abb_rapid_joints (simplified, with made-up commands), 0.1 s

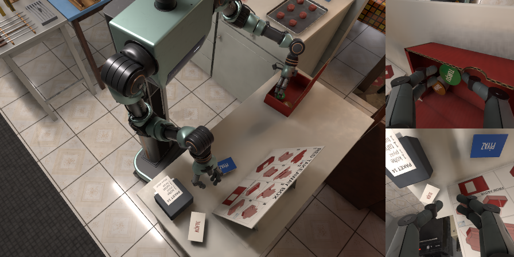R joints -7 -7 135 -14 -111 -69, 398 -252 1032, 29 -12 -95, 49 87 4, 25, tips 0 -22 146, 12 21 147, -12 21 147. L joints -2 43 77 76 -76 -109, 430 405 882, 16 -51 -85, 9 86 -50, 47, tips 0 32 145, 12 -32 146, -12 -32 146. Torso joints 851. Base. Camera 524 -567 2024, -27 41 -87, 83 56 1
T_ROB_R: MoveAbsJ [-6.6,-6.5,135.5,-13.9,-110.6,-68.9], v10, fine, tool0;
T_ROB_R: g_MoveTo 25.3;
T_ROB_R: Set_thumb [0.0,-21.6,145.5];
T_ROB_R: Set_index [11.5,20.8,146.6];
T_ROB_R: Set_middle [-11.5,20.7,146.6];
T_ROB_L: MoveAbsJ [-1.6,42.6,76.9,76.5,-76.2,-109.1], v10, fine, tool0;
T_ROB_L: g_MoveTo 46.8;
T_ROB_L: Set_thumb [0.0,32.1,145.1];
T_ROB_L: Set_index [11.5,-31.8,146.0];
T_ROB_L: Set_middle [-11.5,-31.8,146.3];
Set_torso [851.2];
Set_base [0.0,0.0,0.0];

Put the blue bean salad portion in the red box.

T_ROB_R: MoveAbsJ [-6.6,-6.5,135.5,-13.8,-110.7,-68.8], v10, fine, tool0;
T_ROB_R: g_MoveTo 25.1;
T_ROB_R: Set_thumb [0.0,-21.9,145.6];
T_ROB_R: Set_index [11.5,20.5,147.0];
T_ROB_R: Set_middle [-11.5,20.5,147.0];
T_ROB_L: MoveAbsJ [0.3,41.6,72.1,81.8,-78.7,-112.7], v300, fine, tool0;
T_ROB_L: g_MoveTo 43.5;
T_ROB_L: Set_thumb [0.0,28.4,144.6];
T_ROB_L: Set_index [11.5,-28.9,146.1];
T_ROB_L: Set_middle [-11.5,-28.5,145.9];
Set_base [0.1,0.1,0.0];
